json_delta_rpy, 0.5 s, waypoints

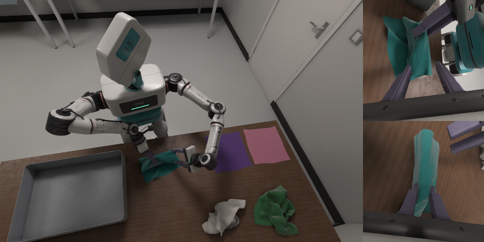R 402 -7 865, 47 28 -84, 87 0 49, 27. L 435 110 911, -54 -41 -74, -81 0 59, 62. Base. Camera 752 -38 1888, -46 23 -86, 35 93 6

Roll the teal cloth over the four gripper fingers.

{"right": {"position": {"x": 3.2, "y": -0.2, "z": 17.9}, "rotation": {"roll": 0.3, "pitch": 5.8, "yaw": -0.4}, "grip": 0.14}, "left": {"position": {"x": 12.9, "y": 35.6, "z": -3.4}, "rotation": {"roll": -5.6, "pitch": -10.4, "yaw": 3.0}, "grip": 0.41}}
